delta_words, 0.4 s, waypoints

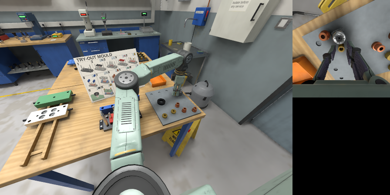R 210 447 551, 0 100 0, -6 0 -100, 32. Base. Camera 494, 0 68 74, 100 0 0

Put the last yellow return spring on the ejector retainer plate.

R right 1 down 4 tipaway 0 close 20 B500500500
